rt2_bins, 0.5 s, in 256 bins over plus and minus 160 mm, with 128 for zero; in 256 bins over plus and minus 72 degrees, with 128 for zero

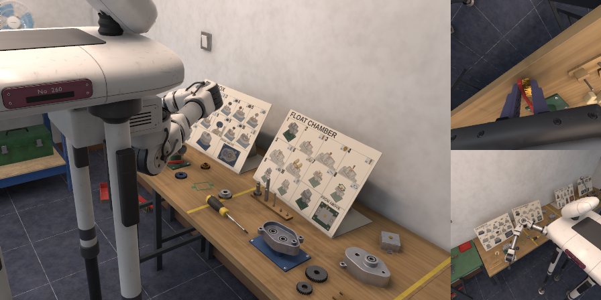R 434 425 28, 34 -16 -93, 43 90 0, 19. Base. Camera -163 -848 753, 56 71 -43, 80 -60 6

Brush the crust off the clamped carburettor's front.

0 115 204 124 128 128 79 223 128 128 128
